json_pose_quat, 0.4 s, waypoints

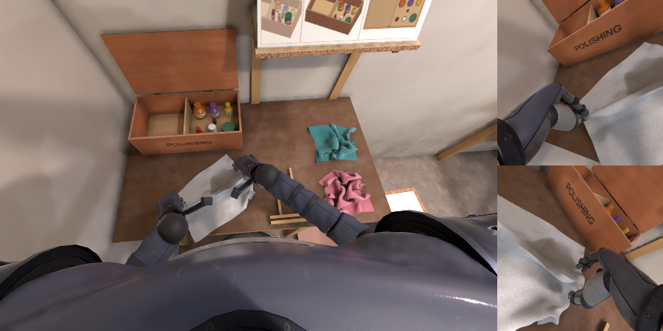R 403 -15 38, 2 1 -100, 87 49 2, 49, tips 16 15 124, 24 78 126, 6 78 126, -10 40 66, -21 39 59. L 289 207 77, 0 0 -100, -87 -49 0, 0, tips 13 -41 124, 24 -46 124, 6 -48 125, -10 -43 56, -22 -42 51. Base. Head -6 66. Camera 109 -6 781, 41 -4 -91, -10 -100 0
{"right": {"position": [0.403, -0.015, 0.038], "rotation": [0.006, 0.503, 0.864, 0.011], "gripper": 0.049, "thumb": [0.016, 0.015, 0.124], "index": [0.024, 0.078, 0.126], "middle": [0.006, 0.078, 0.126], "ring": [-0.010, 0.040, 0.066], "little": [-0.021, 0.039, 0.059]}, "left": {"position": [0.289, 0.207, 0.077], "rotation": [0.001, 0.863, -0.505, 0.002], "gripper": 0.000, "thumb": [0.013, -0.041, 0.124], "index": [0.024, -0.046, 0.124], "middle": [0.006, -0.048, 0.125], "ring": [-0.010, -0.043, 0.056], "little": [-0.022, -0.042, 0.051]}, "base": [0.000, 0.000, 0.000], "head": [-0.100, 1.149]}

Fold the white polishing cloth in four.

{"right": {"position": [0.402, -0.014, 0.024], "gripper": 0.048, "thumb": [0.015, 0.014, 0.124], "ring": [-0.010, 0.040, 0.065], "little": [-0.021, 0.039, 0.060]}, "left": {"thumb": [0.022, -0.085, 0.096], "index": [0.015, -0.025, 0.112], "middle": [0.003, -0.027, 0.110], "little": [-0.021, -0.041, 0.052]}}
